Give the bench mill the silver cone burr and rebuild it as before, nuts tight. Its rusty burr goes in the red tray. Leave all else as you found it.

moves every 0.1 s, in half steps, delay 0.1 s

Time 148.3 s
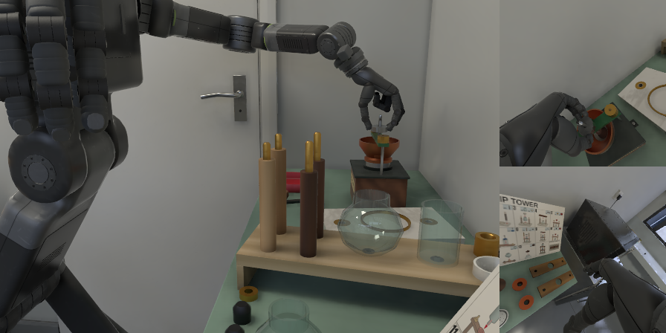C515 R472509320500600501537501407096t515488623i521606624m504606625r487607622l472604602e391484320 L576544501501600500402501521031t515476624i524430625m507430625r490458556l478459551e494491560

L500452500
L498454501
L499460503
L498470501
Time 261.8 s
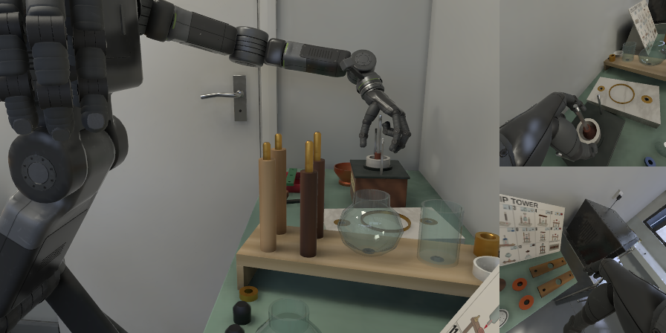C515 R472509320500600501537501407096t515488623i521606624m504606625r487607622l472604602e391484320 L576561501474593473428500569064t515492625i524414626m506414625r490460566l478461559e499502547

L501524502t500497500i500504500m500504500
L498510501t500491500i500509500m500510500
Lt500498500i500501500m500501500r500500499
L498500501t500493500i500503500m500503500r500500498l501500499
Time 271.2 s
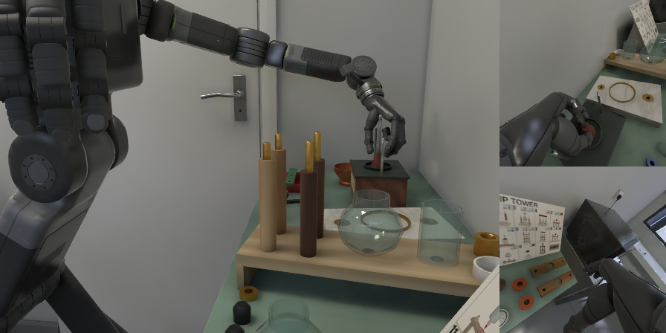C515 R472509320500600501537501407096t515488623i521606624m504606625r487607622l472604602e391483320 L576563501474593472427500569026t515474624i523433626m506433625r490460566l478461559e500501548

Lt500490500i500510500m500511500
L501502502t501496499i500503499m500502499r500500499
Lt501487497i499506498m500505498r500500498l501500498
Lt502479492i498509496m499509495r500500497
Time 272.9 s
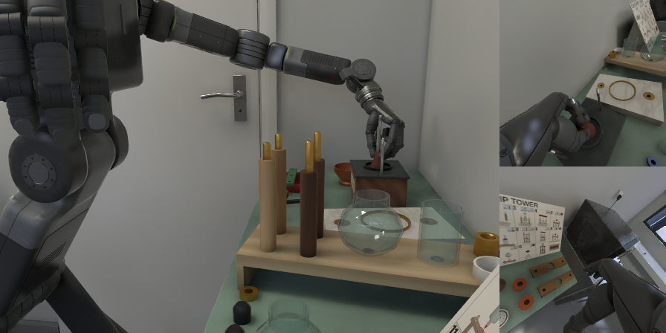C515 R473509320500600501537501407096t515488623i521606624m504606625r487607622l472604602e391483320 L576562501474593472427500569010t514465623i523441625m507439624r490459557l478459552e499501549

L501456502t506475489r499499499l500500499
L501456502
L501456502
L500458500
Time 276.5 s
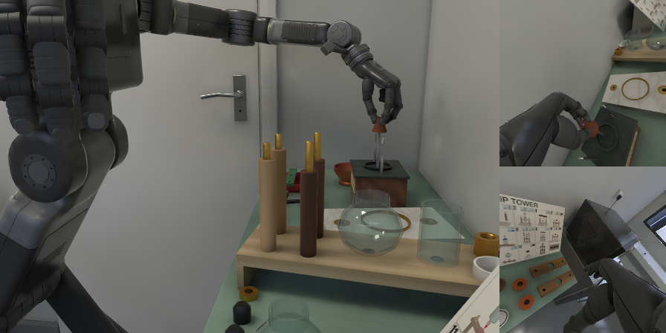C515 R472509320500600500537501407096t515488623i521606624m504606625r487607622l472604602e391483320 L576540501503600496428505569008t514465624i524442626m506441625r490459558l478459552e493486562

L500460500t503482494l500499499e501480502
L500460500t503484494m500508496r500499499e499480503
L498460501t502484494i498510496r500498499e499482503
L498464501t502485494i498509496e497484504
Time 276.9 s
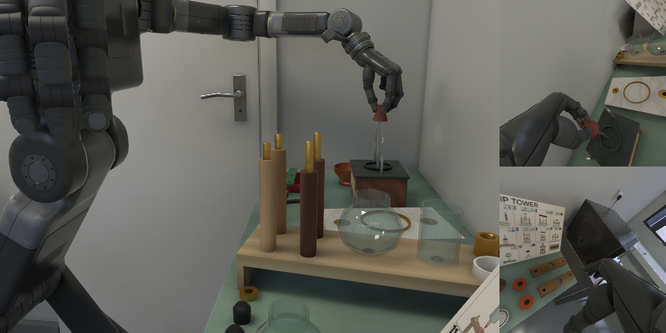C515 R472509320500600500537501407096t515488623i521606624m504606625r487607622l472604602e391483320 L576534501503600496428505569009t515465624i524442626m506441625r490458556l478458551e493483563

L498466501t502485495e497486504
L496480502t502483494i498509496
L498492501t503478492i497512496m499510495
Lt503475490i497513495m499511494
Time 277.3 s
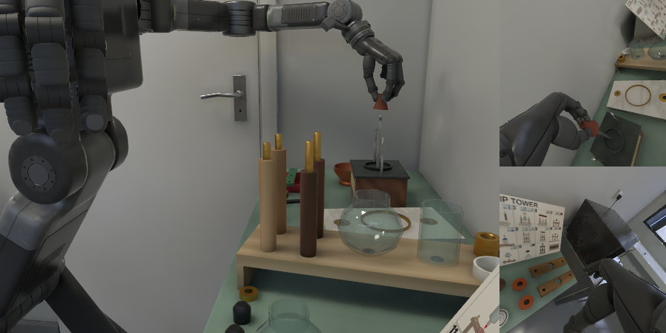C515 R472509320500600500537501407096t515488623i521606624m504606625r487607622l472604602e391484320 L576529501504600496428505569009t515465624i524442625m506441625r490457555l478458551e493481563

hold
hold
L498488501500494500500t503478491i498513495m500511495
L496476502499488498500t503480492i498512495m500510495
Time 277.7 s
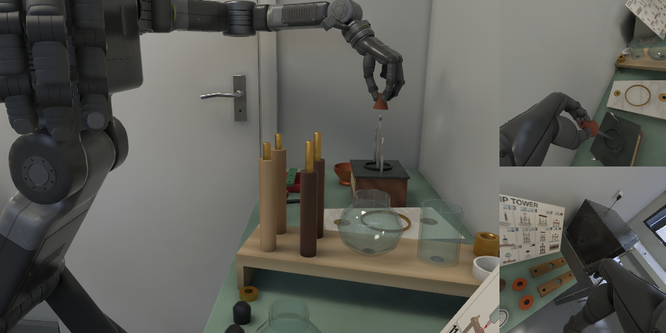C515 R472509320500600500537501407096t515488623i521606624m504606625r487607622l472604602e391484320 L576529501503600496428505569008t515464624i524442626m506441625r490457555l478458551e493481563

L488470508501476497500t503481493i498511496
L478478515503466496500t502482494m499509496
L465508523503458496500t502483494i497510496
L455538530503456496500
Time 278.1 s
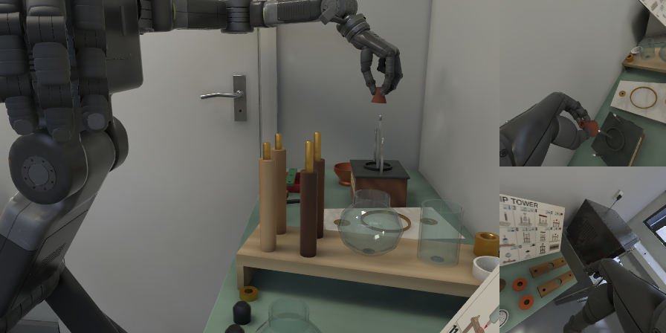C515 R472509320500600501537501407096t515488623i521606624m504606625r487607622l472604602e391484320 L573525503506600498417506556008t515465624i524442626m506441625r490457555l478458551e489478567

L446566536502456499500m500508496
L443574538502456499500t503484494
L443578538504456498500
L443578538504456498500t502484494
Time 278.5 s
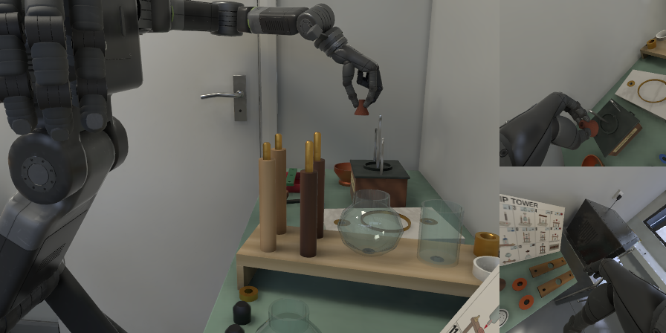C515 R472509320500600501537501407096t515488623i521606624m504606625r487607622l472604602e391484320 L563537509507600501405507530009t515465624i523442625m506441625r490457555l478458551e482482573

L445578537504454498500
L445578537504454498500
L445578537504456498500e488524503
L445578537504456498500e490524502
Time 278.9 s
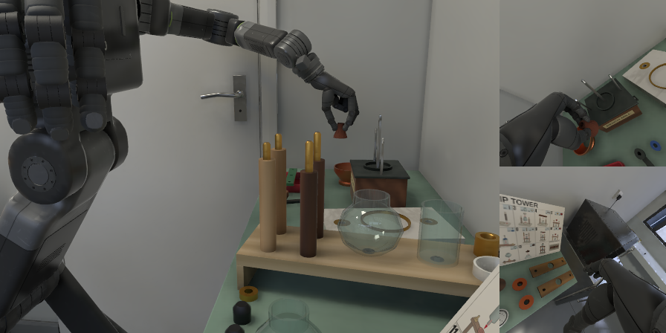C515 R472509320500600501537501407096t515488623i521606624m504606625r487607622l472604602e391484320 L553552517508600506400508501009t515465624i523442625m506441625r490457555l478458551e478487576

L445580537504456500500e496526497
L445580537504456500500i499509497m500507497e501532493
L448576536504458500500
L454568533503460501500
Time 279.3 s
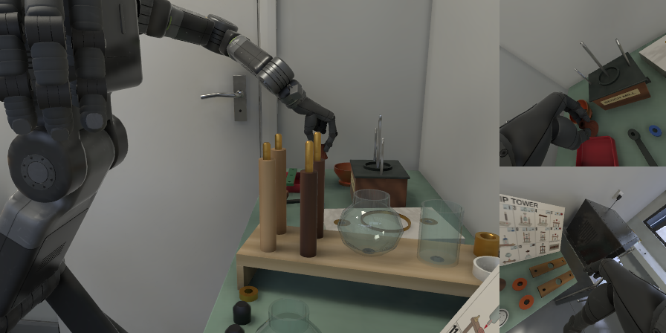C515 R472509320500600501537501407096t515488623i521606624m504606625r487607622l472604602e391483320 L542567524506599511404509473009t515465624i524442625m506441625r490457555l478458551e477493575

L466552523503470501500
L478536515503480501500
L492516506
hold
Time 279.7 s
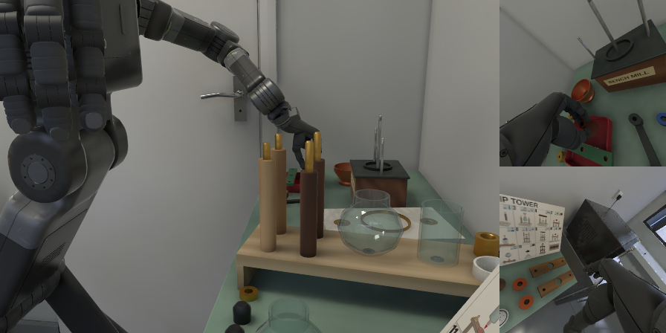C515 R472509320500600501537501407096t515488623i521606624m504606625r487607622l472604602e391483320 L536577528504599513411509456008t515465624i524442626m506441625r490457555l478458551e478497574

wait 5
L502500499
hold
hold
hold
L502506499
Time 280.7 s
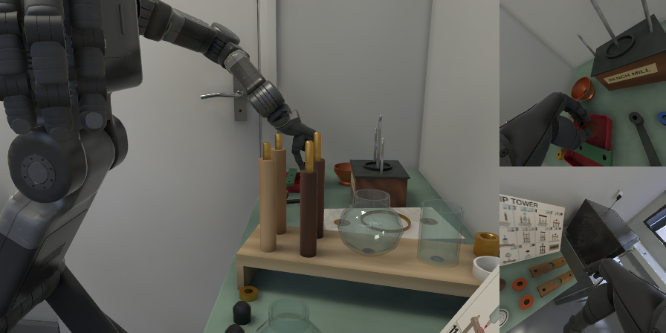C515 R472509320500600501537501407096t515488623i521606624m504606625r487607622l472604602e391483320 L536577528503599513411509456008t515465624i524442626m506441625r490457555l478458551e478497573

L502516499
L502526499t501485495i497510496m500508496
L500532500
L500532500
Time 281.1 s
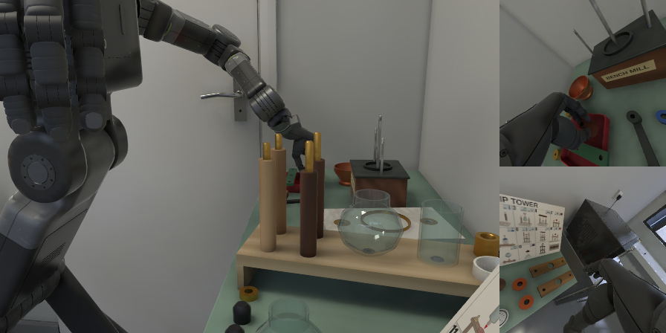C515 R472509320500600501537501407096t515488623i521606624m504606625r487607622l472604602e391483320 L536582528503599513411509456009t514465624i524442625m506441625r490457555l478458551e479499572

L500530500
L500522500
L500516500
hold
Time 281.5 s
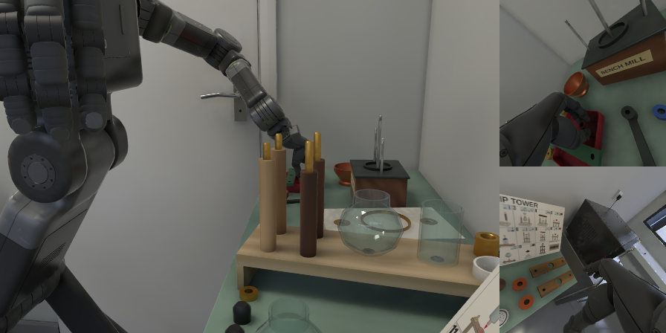C515 R472509320500600501537501407096t515488623i521606624m504606625r487607622l472604602e391483320 L536586528503599513411509456009t514465624i523442625m506441625r490457555l478458551e479501571

hold
L501498502
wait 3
Lt502488496i499507497m500506497
Lt501496499i500502499m500502499
L500496500t500501500i500499500m500499500
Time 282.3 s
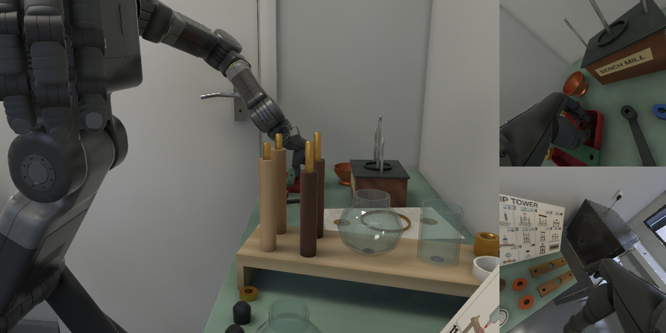C515 R472509320500600501537501407096t515488623i521606624m504606625r487607622l472604602e391483320 L536587528503599513411509456009t514465624i523442625m506441625r490457555l478458551e479502571

Lt500501500m500498500
Lt500502500i499498500m500498500
Lt500502500i500498500m500498500
Lt500505500i500493500m500495500r500501501l500501501
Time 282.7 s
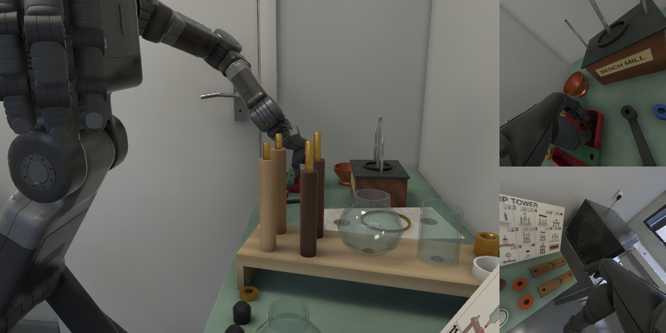C515 R472509320500600501537501407096t515488623i521606624m504606625r487607622l472604602e391483320 L536586528503599513411509456014t514468624i523440625m506439625r490457555l478458551e479501571

Lt500505500m500495500r500501502
Lt501504500r500502506l501502505
L501498502r500501504l501501504
L501496502r500502507l501501506
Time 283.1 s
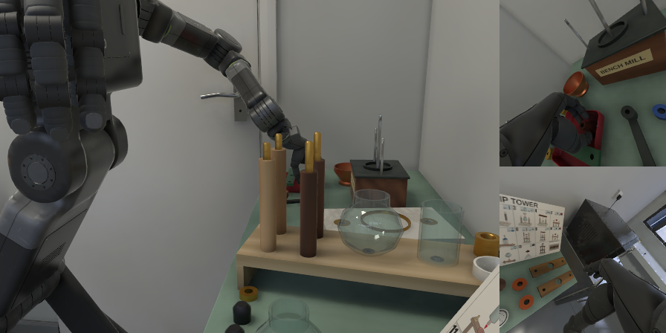C515 R472509320500600501537501407096t515488623i521606624m504606625r487607622l472604602e391483320 L536586528504599513411509456024t514473624i523433625m506434625r490458559l478460554e479501571

L503490501
L502478499r500501505l500501504
L501468493498506501500t500501500i500499500m501499500l500500502
L498464481497518499500l500500501e496476511
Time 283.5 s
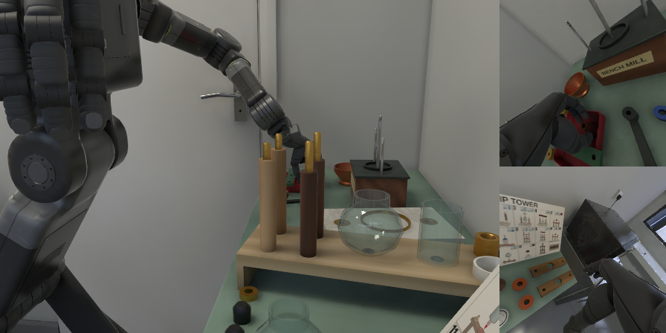C515 R472509320500600501537501407096t515488623i521606624m504606625r487607622l472604602e391483320 L536584528504599513411509456025t515473624i523433625m506433625r490460565l479461559e479500572

L496470460496532500500
L494480441496540500500
L495490425494544501500
L495496418494544501500
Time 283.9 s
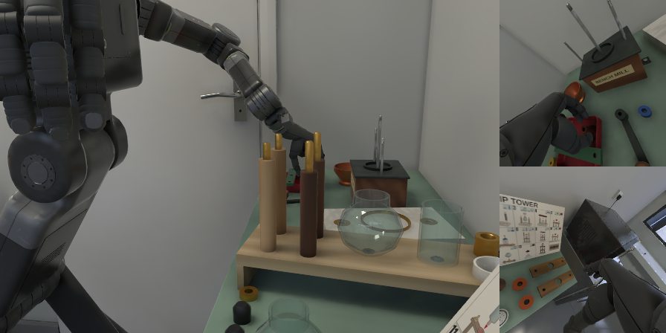C515 R472509320500600500537501407096t515488623i521606624m504606625r487607622l472604602e391483320 L535579519506599510403508475026t515474624i523432625m507433625r490460566l479461560e479497573

L495498418494544501500
L495498418495542503500
L495498418495542503500e524502480
L495496420495542503500e525498479
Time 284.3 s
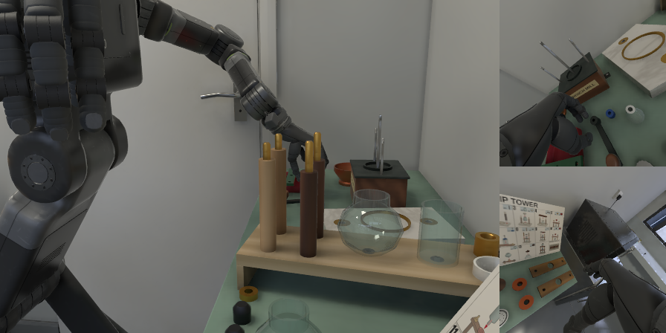C515 R472509320500600501537501407096t515488623i521606624m504606625r487607622l472604602e391483320 L534578503507600505400507503026t515474624i523432625m507433625r490460566l479461560e482499569

L496496422495544503500e525496479
L495496425495542503500e526498476
L496500436495536503500
L497506457496526502500
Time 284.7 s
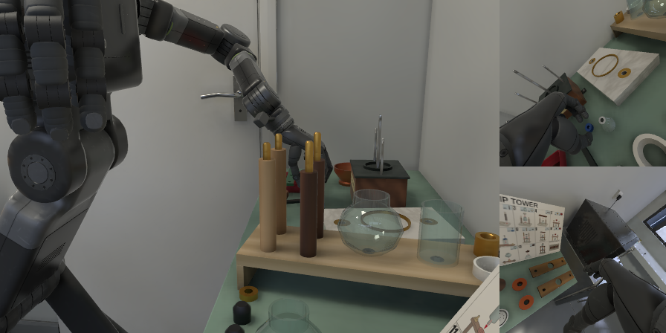C515 R472509320500600501537501407096t515488623i521606624m504606625r487607622l472604602e391484320 L533578488506600500405506530026t515474624i523432625m507433625r490460566l479461560e487498565

L499508479496516502500
L499506494498508501500
hold
hold
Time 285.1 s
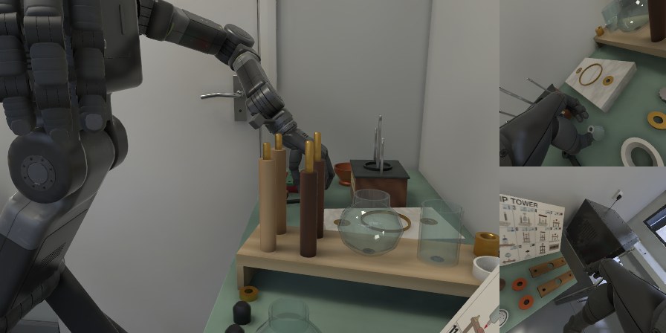C515 R472509320500600501537501407096t515488623i521606624m504606625r487607622l472604602e391484320 L533579483505600498408505540026t515474624i523432625m507433625r490460566l479461560e488499564

hold
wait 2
L502508504
L502518504
L502526504
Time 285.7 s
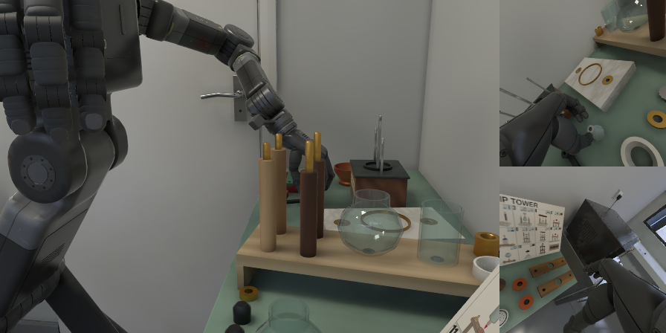C515 R472509320500600501537501407096t515488623i521606624m504606625r487607622l472604602e391484320 L533581484505600498408505540026t515474624i523432625m507433625r490460566l479461560e488499564

L501530502
L501526502
L501522502t500497500i500503500m500503500
L501512502t500492500i500508500m500508500
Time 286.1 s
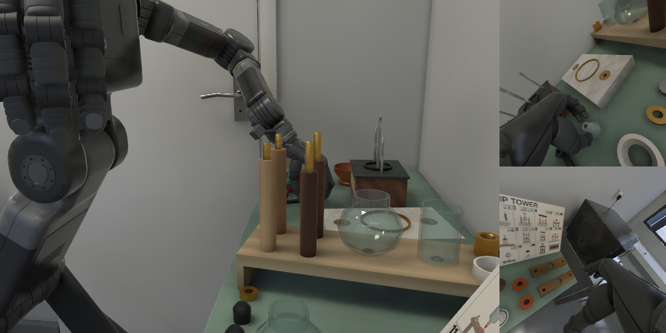C515 R472509320500600501537501407096t515488623i521606624m504606625r487607622l472604602e391484320 L533586484505600498408505540026t515473624i523433625m507433625r490460566l479461560e488502563

L501506502t500498500i500503500m500501500
Lt501493498i500503499m499503499r500500499l500500499
Lt500497500i500504500m500504500r499500500l501500500
L500500500m500505500
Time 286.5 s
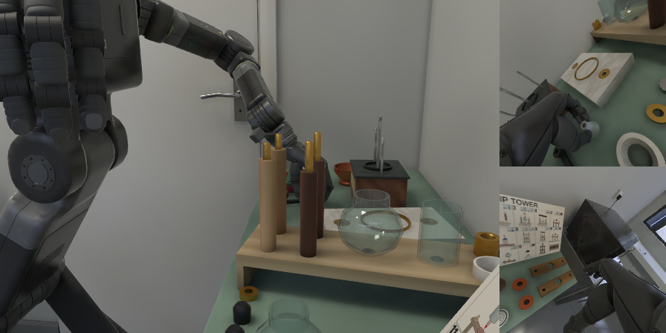C515 R472509320500600501537501407096t515488623i521606624m504606625r487607622l472604602e391484320 L533587484505600498408505540014t515467623i524438625m506438625r490460566l479461559e488503562

Lm500504500l500500501
Lt500498499i500501499m500501499
L501500502t501491497i499503498m499503498r500500498l500500498
Lt502485494i499506497m499505497r501500497
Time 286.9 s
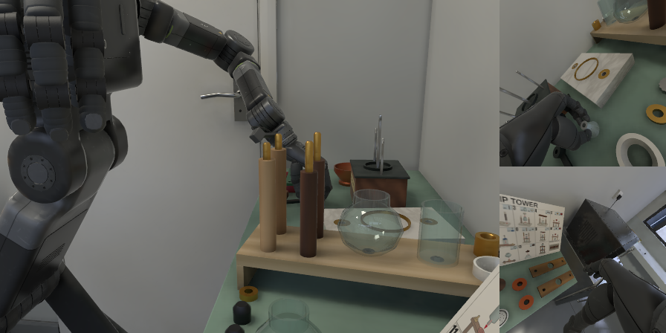C515 R472509320500600501537501407096t515488623i521606624m504606625r487607622l472604602e391484320 L533587484505600498408505540011t515466624i524440625m506440625r490460566l478461560e488503562

L502500504t502484494i499507497m499507497
Li499508498r500500497l501499497
Lt501487496r500500497
hold
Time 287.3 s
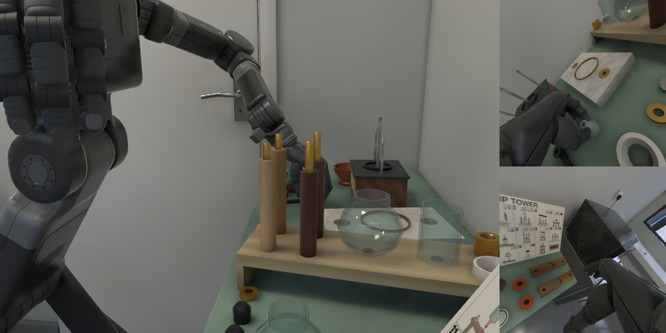C515 R472509320500600501537501407096t515488623i521606624m504606625r487607622l472604602e391484320 L533587484505600498408505540008t515464623i524440625m505441624r490460562l479460556e488503562

Lr500500497l500500498
hold
Li498508497r500499497l500500498
hold
L500498500r500499498l500499498
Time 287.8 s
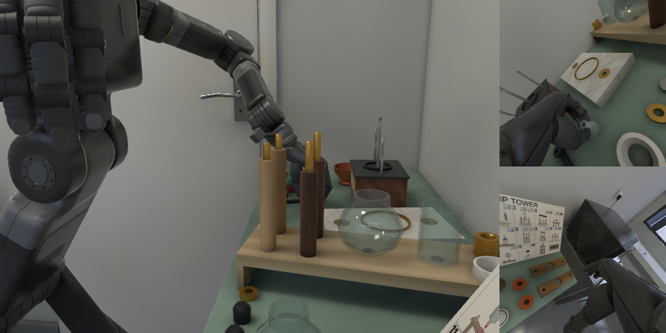C515 R472509320500600501537501407096t515488623i521606624m504606625r487607622l472604602e391484320 L533587484505600498408505540008t515465623i524441625m505442624r490459558l479460553e488503563

L500494500
L500484500
L501468502m501505498r499499499l500499499
L502446504500496500500e502468510
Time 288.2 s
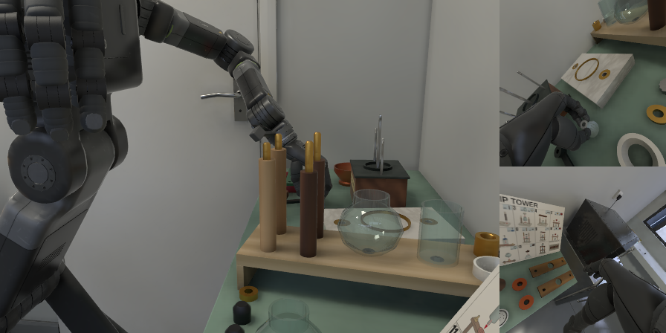C515 R472509320500600501537501407096t515488623i521606624m504606625r487607622l472604602e391484320 L533584484505600498408505540009t515465623i524441625m506442624r490459557l478459552e488502563

L506418504500492500500e502456514
L517402508500488500500r500498499e502450514
L538394515500486500500e502446514
L558398524500486500500e503444512
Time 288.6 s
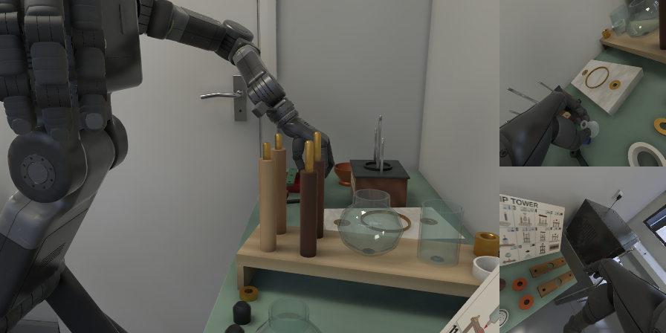C515 R472509320500600501537501407096t515488623i521606624m504606625r487607622l472604602e391483320 L536568485505600498406506534009t515465624i524441625m507441625r490457556l478458551e488493566

L572404530500486500500
L577410532500486500500
L583408534500486500500
L580410533500486500500
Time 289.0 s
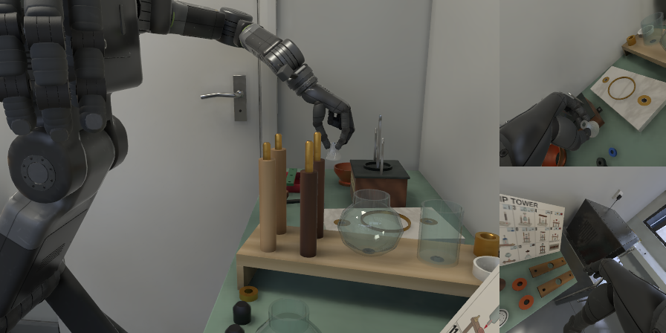C515 R472509320500600501537501407096t515488623i521606624m504606625r487607622l472604602e391484320 L550550491505600498403506525009t515465624i524441625m507441625r490457556l478458551e489484567

L579410531500486500500
L579410531500486500500e515456486
L580410533500488500500
L577424532500486500500
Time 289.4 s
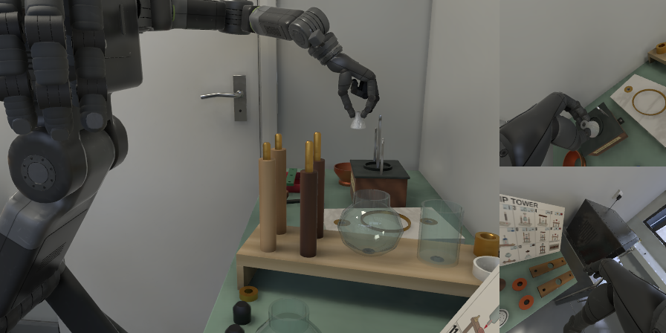C515 R472509320500600500537501407096t515488623i521606624m504606625r487607622l472604602e391483320 L565533497505600499401505516009t515465624i524441625m507441625r490457556l478458551e491476565

L571448528500484500500
L552478522500486500500
L529506515502490499500
L510520506
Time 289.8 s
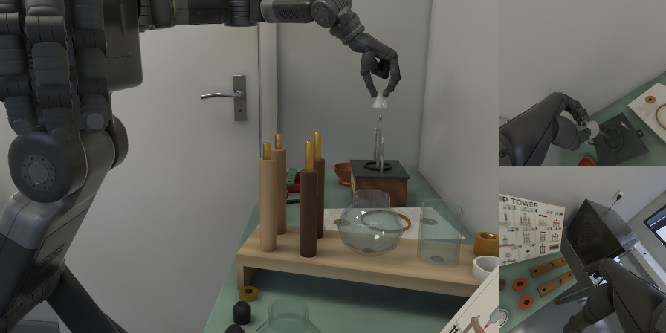C515 R472509320500600501537501407096t515488623i521606624m504606625r487607622l472604602e391483320 L576527501505600499400505507009t515465624i524441625m507441625r490457556l478458551e494475561

L501518502
L500510500499498498500
hold
L498502501
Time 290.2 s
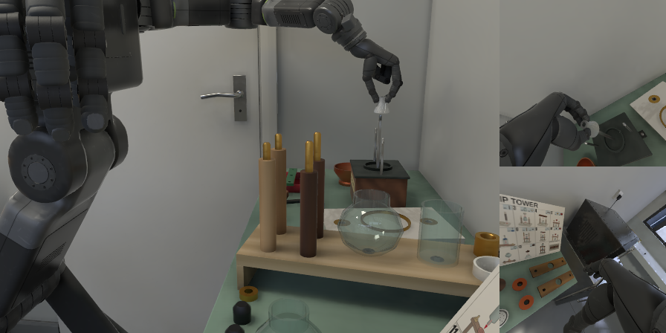C515 R472509320500600501537501407096t515488623i521606624m504606625r487607622l472604602e391483320 L576530501506600500400506506009t515465624i524441625m507441625r490457556l478458551e495476561

hold
Lt502486495
hold
hold
hold
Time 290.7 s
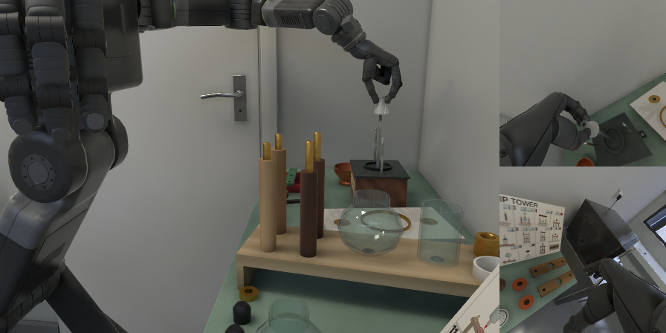C515 R472509320500600501537501407096t515488623i521606624m504606625r487607622l472604602e391483320 L576530501506600500400506506009t515465624i524441625m507441625r490457556l478458551e495476561

hold
hold
L498496501
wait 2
L499498503
hold
L499500503
L498502501498500501500
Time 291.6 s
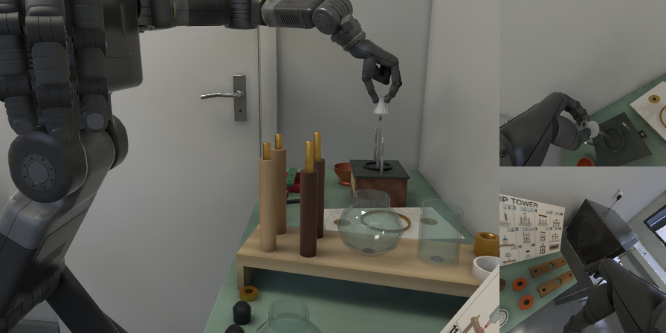C515 R472509320500600501537501407096t515488623i521606624m504606625r487607622l472604602e391483320 L576530501506600500400506506009t515465624i524441625m507441625r490457556l478458551e495476561

L498504501
L498504501
L499504503498510501500
L499506503497524499500
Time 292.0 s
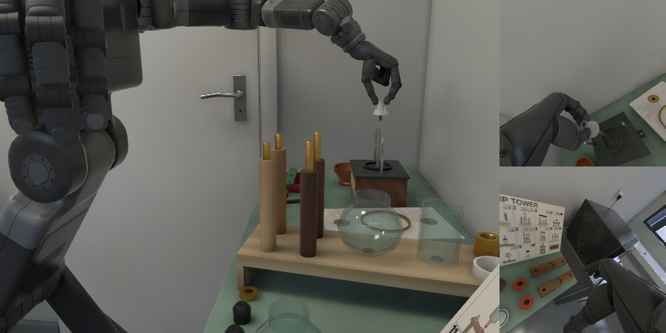C515 R472509320500600501537501407096t515488623i521606624m504606625r487607622l472604602e391483320 L576531501505600499400505508009t515465624i524441625m507441625r490457556l478458551e494476561

L499506503499536498500
L501506502499542498500
L501502502500534500500
L501500502500520500500
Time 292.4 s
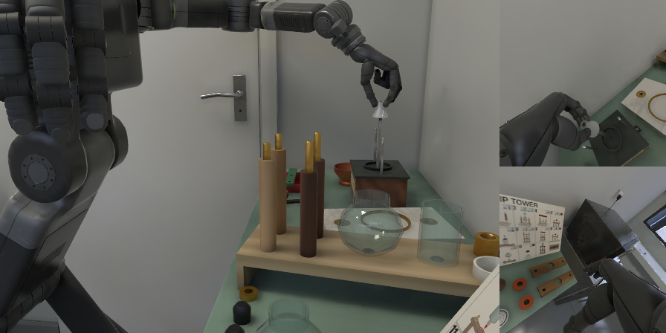C515 R472509320500600501537501407096t515488623i521606624m504606625r487607622l472604602e391483320 L576533501505600497405506531009t515465624i524441625m507441625r490457556l478458551e492478564

hold
hold
hold
L499504503500514500500
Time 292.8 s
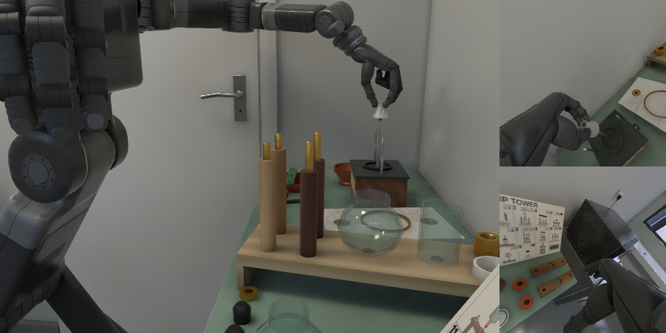C515 R472509320500600501537501407096t515488623i521606624m504606625r487607622l472604602e391483320 L576533501505600497406506534009t515465624i524441625m507441625r490457556l478458551e492478564

L499508503500530500500e497500504
L501510502500542500500
L501508502498542501500
L501508502498542501500
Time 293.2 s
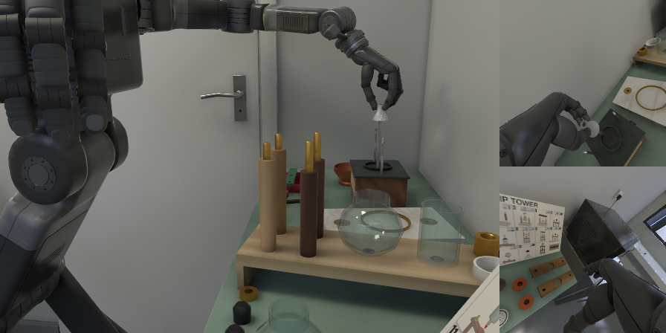C515 R472509320500600500537501407096t515488623i521606624m504606625r487607622l472604602e391484320 L576535501504600496416505554009t515465624i524441625m507441625r490457556l478458551e492479564

L501508502499540498500
L501504502499528498500
hold
L498498501500504500500
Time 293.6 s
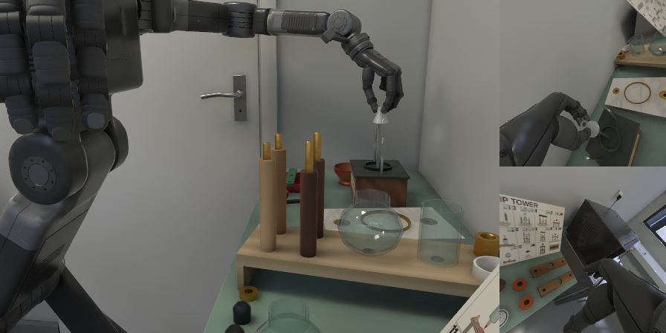C515 R472509320500600500537501407096t515488623i521606624m504606625r487607622l472604602e391484320 L576536501503600495428506569009t515465624i524441625m507441625r490457556l478458551e493482563

hold
hold
hold
L501510502t503487496m499504499
L499522503t503488496i499507498m499503499
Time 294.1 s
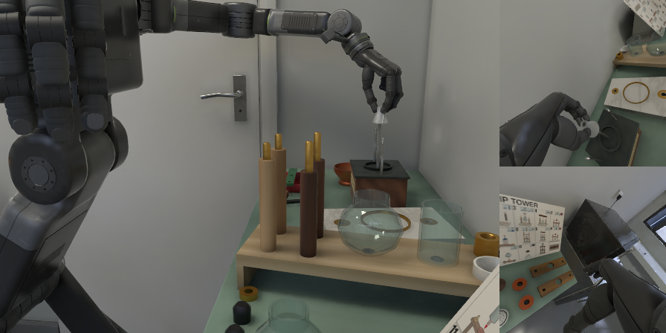C515 R472509320500600501537501407096t515488623i521606624m504606625r487607622l472604602e391484320 L576536501503600495428506569009t515465624i524441625m507441625r490457556l478458551e493482563

L499538503t502489496i499506498
L498544501m500503499
L501548502495500504500t501490497
L502544504489500510500t501491497
